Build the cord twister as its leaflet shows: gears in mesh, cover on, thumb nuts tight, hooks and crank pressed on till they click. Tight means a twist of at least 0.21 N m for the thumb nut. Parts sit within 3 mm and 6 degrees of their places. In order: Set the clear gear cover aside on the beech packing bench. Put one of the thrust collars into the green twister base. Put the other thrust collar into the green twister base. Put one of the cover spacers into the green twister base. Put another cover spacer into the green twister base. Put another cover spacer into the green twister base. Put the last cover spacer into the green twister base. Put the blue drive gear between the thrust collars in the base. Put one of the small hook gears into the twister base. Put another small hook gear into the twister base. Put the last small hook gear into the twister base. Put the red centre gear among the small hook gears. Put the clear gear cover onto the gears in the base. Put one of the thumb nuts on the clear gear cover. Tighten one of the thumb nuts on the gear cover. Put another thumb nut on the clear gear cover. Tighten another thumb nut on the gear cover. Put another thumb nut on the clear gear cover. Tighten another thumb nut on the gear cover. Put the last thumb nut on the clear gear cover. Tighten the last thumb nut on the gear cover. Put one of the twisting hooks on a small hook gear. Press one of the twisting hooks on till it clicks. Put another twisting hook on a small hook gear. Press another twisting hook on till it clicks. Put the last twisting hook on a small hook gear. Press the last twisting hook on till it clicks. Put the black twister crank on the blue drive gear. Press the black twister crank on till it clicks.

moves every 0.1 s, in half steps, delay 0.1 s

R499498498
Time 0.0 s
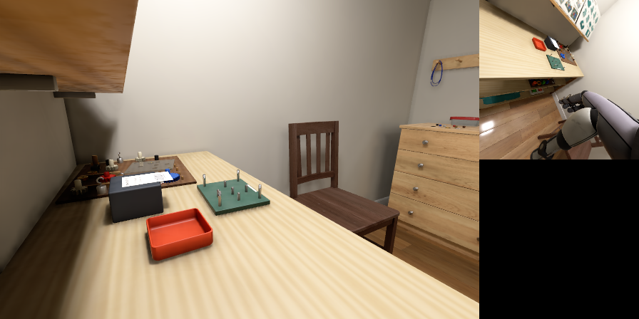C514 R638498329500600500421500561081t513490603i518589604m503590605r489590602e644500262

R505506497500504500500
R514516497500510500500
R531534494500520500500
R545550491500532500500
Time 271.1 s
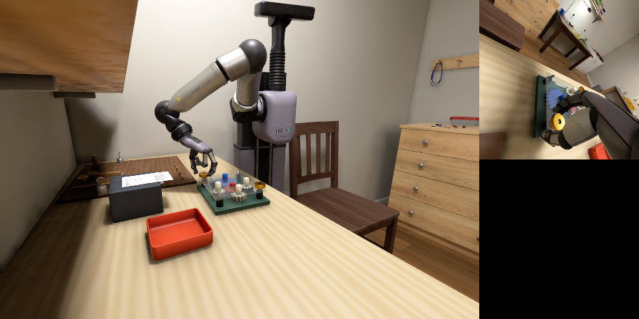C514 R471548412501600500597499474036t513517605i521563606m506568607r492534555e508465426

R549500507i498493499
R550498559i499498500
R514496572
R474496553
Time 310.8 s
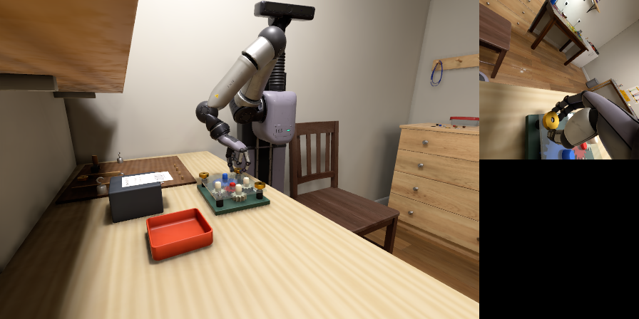C514 R499548421500600500593500462022t505522604i520559606m504555604r492536547e525452442

R478454505500512500500t501496500i500504500m500504500
R460458506500522500500t503491500i500507500m500508500r500499504
R438476507500534500500t505491501m501507501r500498505
R422490508500542500500t505494501i499503500m501505501r500498506
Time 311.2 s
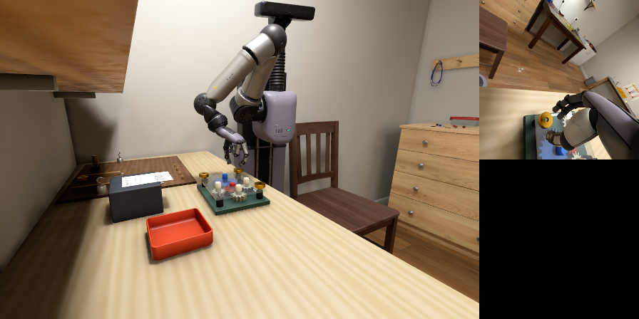C514 R496542422500600500591500457031t507518604i521563605m504561604r492536548e526450445

R413500508500548500500r500499504
R412504509501548502500r500500503
R412506509501550502500t501500500r500500502
R410506510501550502500
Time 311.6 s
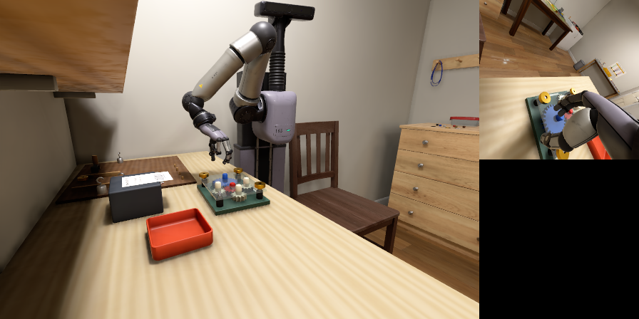C514 R482541423501600500577499436041t511512605i520566605m505566605r492534554e517449443

R410506510501550502500
R410506510499550503500
R412506509498550501500
R412506509498550501500
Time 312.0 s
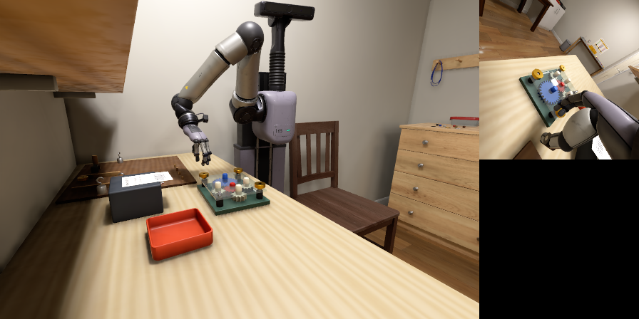C514 R467542424500600500556500417041t512512604i520566605m505566605r492534555e507450440

R410506510500550500500
R410506510501550502500
R410504510501550502500
R412504509501550502500
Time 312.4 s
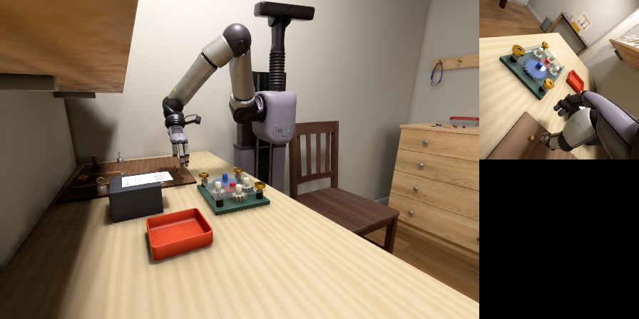C514 R453543426501600500531500405041t512512604i520566605m505566605r492534555e497452438

R411504508500550500500
R409506509500550500500
R410506510498550501500e453516501
R410506510499550503500e457516501
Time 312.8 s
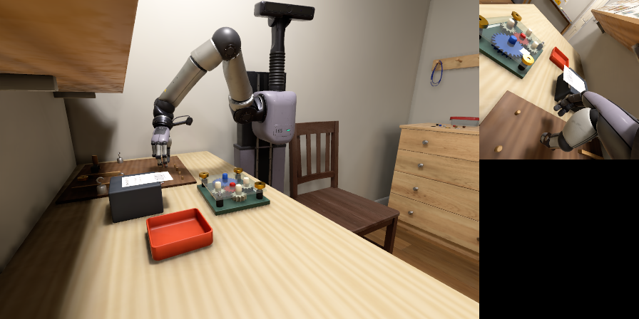C514 R438544427501600500503500400041t512512604i520566605m505566605r492534555e489455436

R412506509499550503500
R412504509501550502500
R411504508501550502500
R411504508501550502500
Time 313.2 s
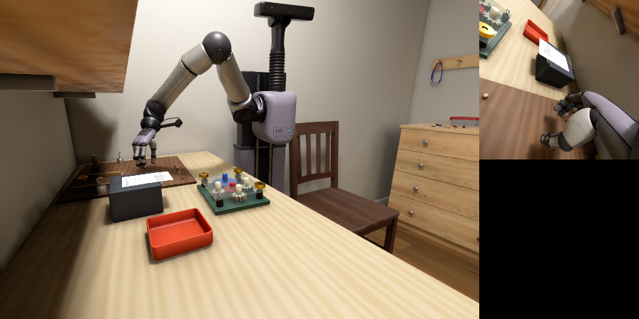C514 R423546429501600500474500403041t512512604i520566605m505566605r492534555e483458436

R412506509498550501500
R412506509498550501500
R412506509498550501500
R411504508501550502500
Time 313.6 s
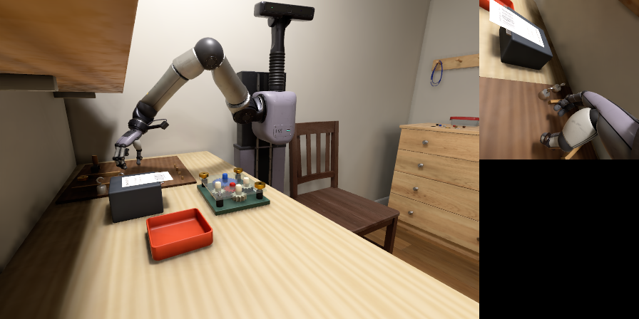C514 R408547430501600500448500414041t512512604i520566605m505566605r492534555e476462435

R411504508501550502500
R411504508501548502500
R418504508499546503500
R429506507499540503500
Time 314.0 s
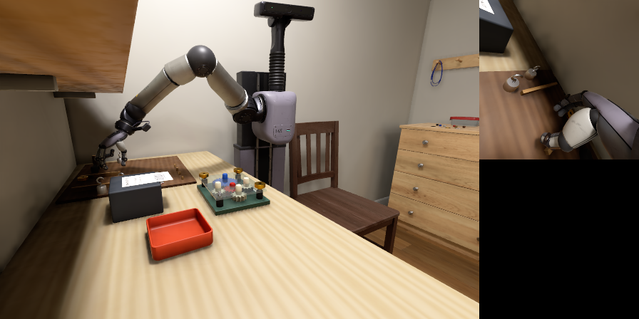C514 R393548431501600500426501432041t512512604i520566605m505566605r492534555e471467435

R448512505499530503500
R470518503501518502500
R486516503500510500500
hold
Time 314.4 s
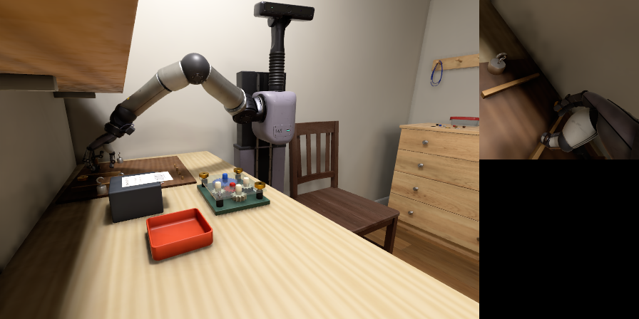C514 R383550432500600500415500447041t512512604i520566605m505566605r492534555e466472434

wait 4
R502498499
hold
hold
R502498499
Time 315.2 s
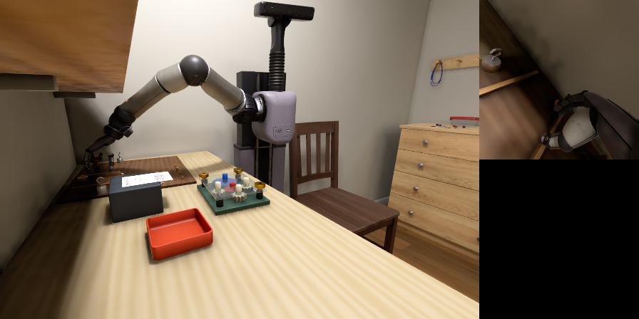C514 R382551432500600500414500449041t512512604i520566605m505566605r492534555e465473434

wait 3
Re507524480
Re512544468
Re516560459
Re516566462
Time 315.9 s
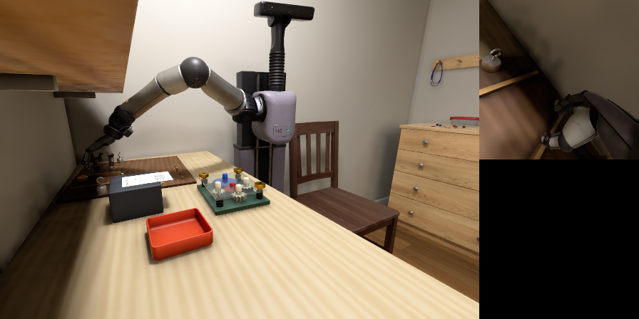C514 R382551432500600500414500449041t512512604i520566605m505566605r492534555e466476432

Re513572466
Re512574471
Re512574475
Re510572481
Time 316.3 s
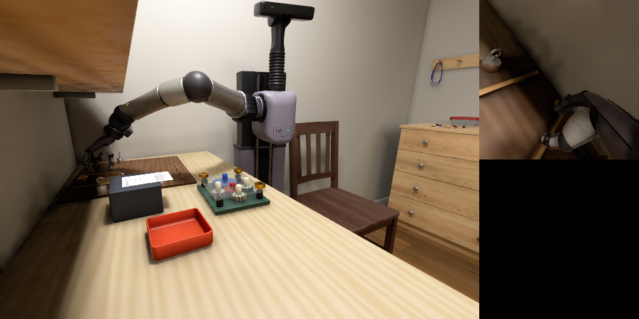C514 R382551432500600500414500449041t512512605i520566605m505566605r492534555e469487426

R503498501e505556488
Re503536494
hold
hold
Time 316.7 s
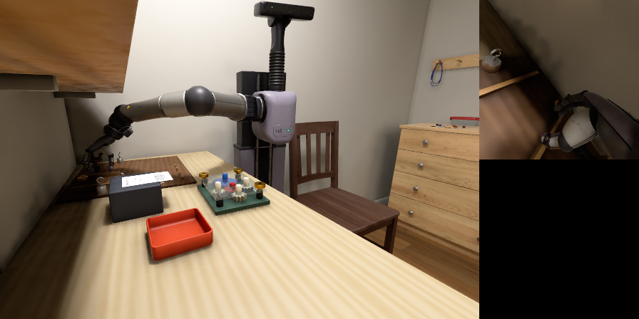C514 R382551432500600500414500449041t512512604i520566605m505566605r492534555e470497423

hold
hold
R485496494
R468492488
R446488477
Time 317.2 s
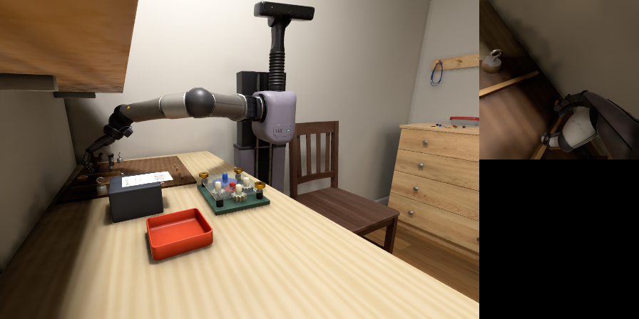C514 R382551432500600500414500449041t512512604i520566605m505566605r492534555e470498424

R435486472499498503500
R440484473
R454486482
R474490489
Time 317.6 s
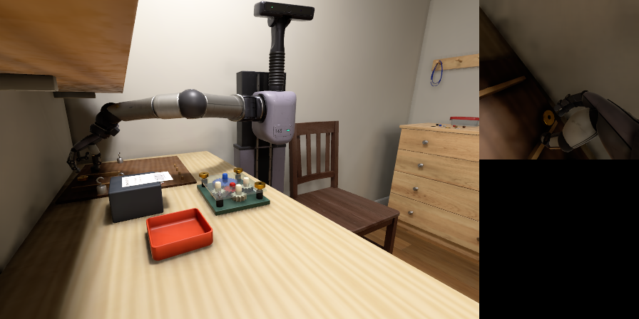C514 R372549428500600500414500449041t512512605i520566605m505566605r492534555e463498428

R486496496
hold
R499498498500500500500
R502498499
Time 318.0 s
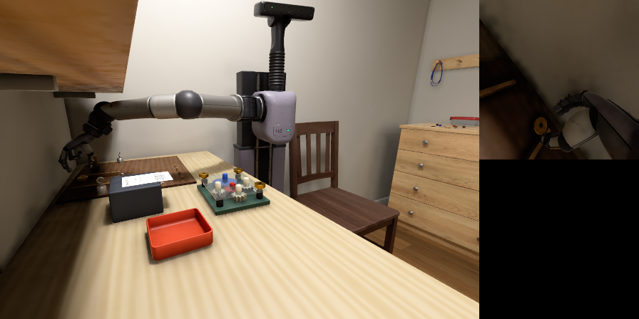C514 R368548426500600500414500448041t512512605i520566605m505566605r492534555e460499430

hold
hold
R506516499
R511534499t501503500i500497500m500498500
R511546499t501505500i500498500
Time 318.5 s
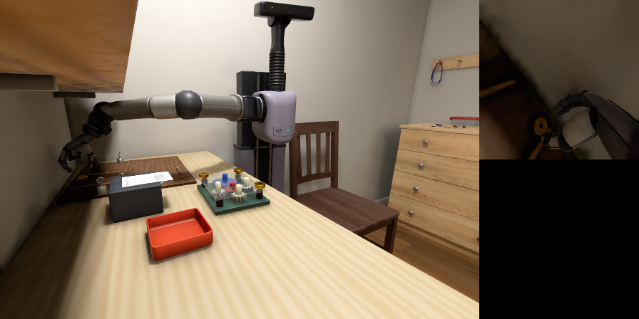C514 R368549426500600500414500448041t512512604i520566605m505566605r492534555e460499430

R507546501t500502500i500498500
R504532500t500506499i500497499m500497499r500500499
Rt500499500i500499500m500499500r500499500
R503504501t500499500r500500501
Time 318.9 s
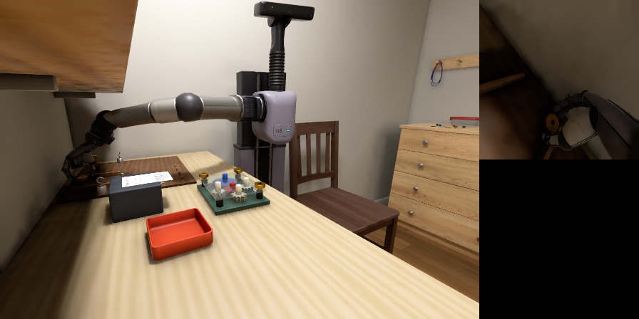C514 R369556426500600500414500448034t513516604i520563605m505563605r492534555e461501429

Rt500503500i500497500m500497500r500500501
Ri500496500m500495500
Ri500496500m500495500
Rt500504500i500496500m500495500
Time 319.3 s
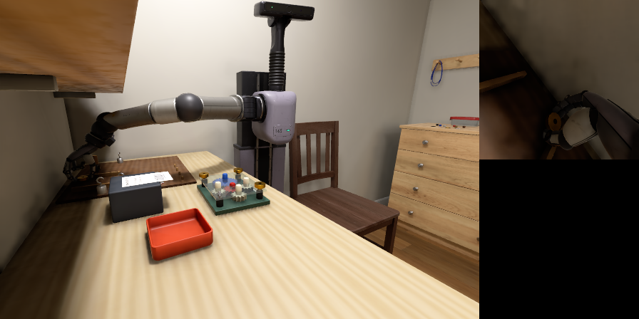C514 R369557426500600500414500448029t513519604i520560605m505560605r492534556e461501429

Rt500499500i500496500m501500500
Ri500496500m500501500
Rt500506499i500499500m500497499r500500499
Rt501514497i500497499m499493498r500500497
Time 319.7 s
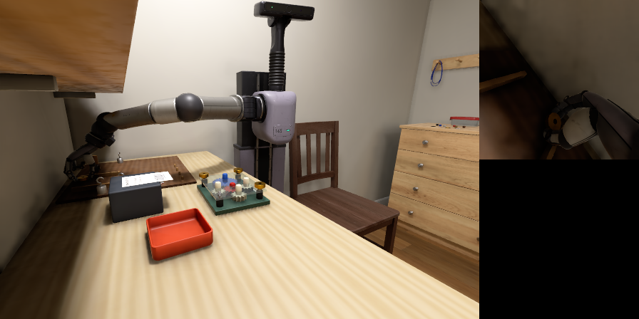C514 R369557426500600500414500448027t513518604i520557605m506559605r492534556e461501429

Rt501511498i500498499m500495499
Rt501510498i499496499m500495499r500500497
Rt501510498m500494498
Rt501511498i499494499m500493498r500500498
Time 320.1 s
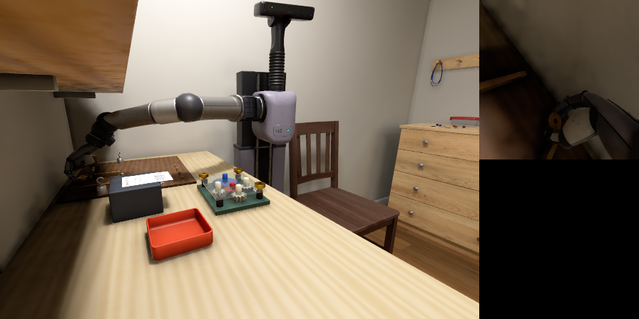C514 R369557426500600500414500448024t513521604i520557605m505558605r492534552e461501429

Rr500500498
Rr500500498
hold
R501492502t501512497r500501498
R501480502
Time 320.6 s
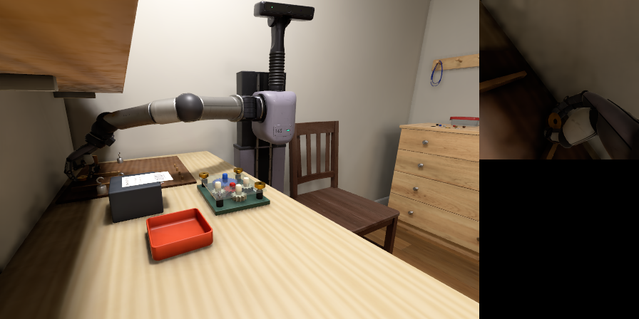C514 R369557426500600500414500448023t513521605i520557605m506557605r492534550e461501429

R504472503
R509470504500496500500r500501499
R522472511500488500500
R538470520500476500500
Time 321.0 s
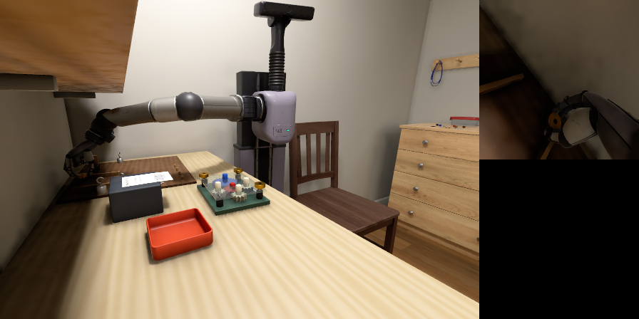C514 R370554426500600500415500448023t513521604i520557605m506557605r492535548e461500429

R558470523500466500500
R575468521500458500500
R587468505500452500500t501513496m499492497r500501499
R598470488500450500500t501515496i499493498
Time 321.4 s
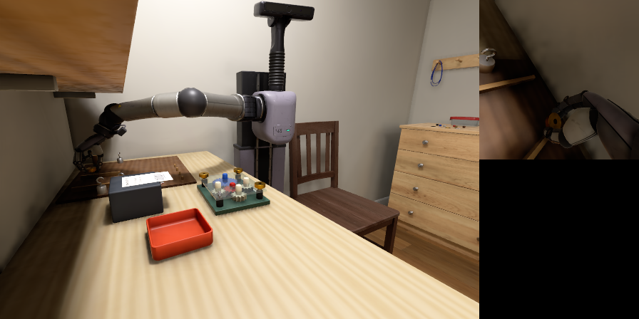C514 R377549430500600500424500435023t513521604i520557605m506557605r492536548e464497427

R605472470500448500500t501517496m500491497
R609474461500448500500
R610474456501448497500t501516495
R612474455501448497500
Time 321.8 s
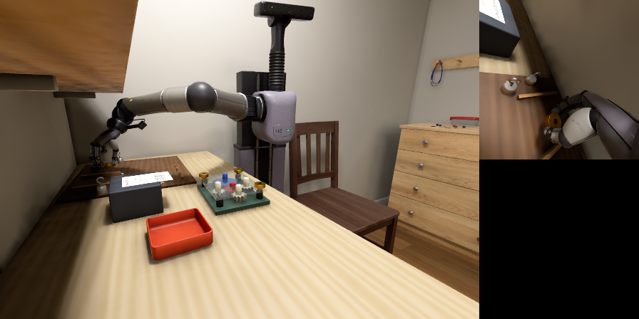C514 R393545426499600500445499416023t513521605i519556605m506557605r492537547e473493422

R614474454501448497500e569492476
R614476454502450499500
R614476454502450499500
R611476453500448500500
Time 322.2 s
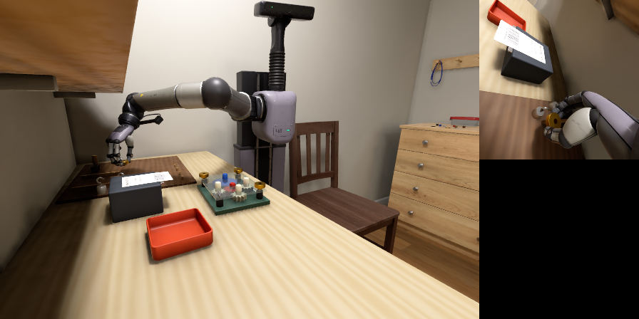C514 R411541419499600500472500404023t513521604i519557605m506557605r492537547e485491418

R611476453499448498500
R612476455501448497500e575464500
R612476455501450497500e575444509
R612474455500450500500e575438516
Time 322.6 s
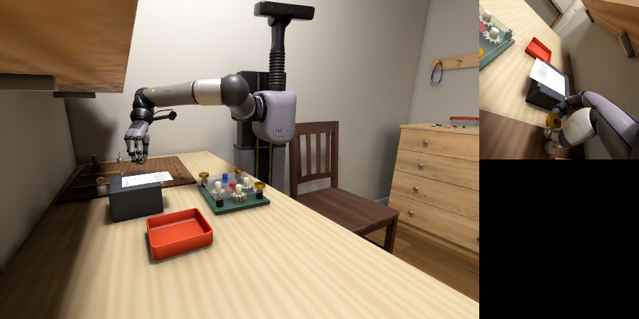C514 R429537411499600500500500400023t513521604i519557605m506557605r492537547e498488416

R612474455500450500500e576450518
R610474456500448500500e572448524
R610474456502448499500e571458525
R610474456500448500500e569466526
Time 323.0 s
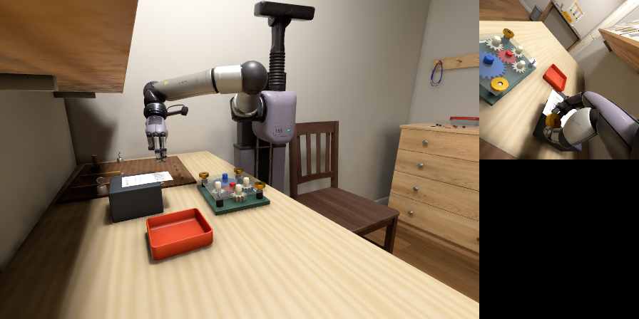C514 R448534403499600500528500404023t513521604i519557605m506557605r492537547e511479419

R610474456500450500500e563462532
R612474455500450500500t500511498i500495499m499493498e561466533
R608472452499450498500t500512497m499492497e553472530
R603470446499450498500t501514497i499494499e540468531
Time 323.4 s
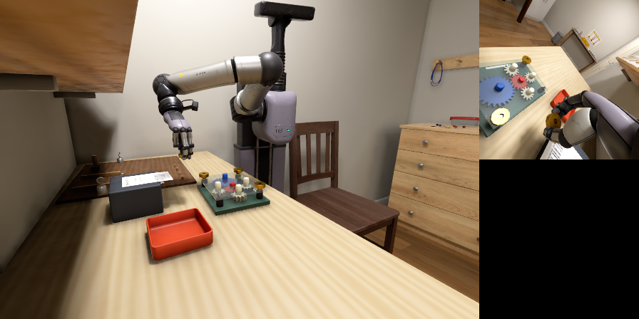C514 R465530396499600500555500416023t513521604i520557605m506557606r492537547e522473424

R594470438500450500500t501512497i499495498m500493497e525474525
R584470429500450500500e511480517
R568492433500456500500i500496499e495486507
R552528445499466498500e488502495
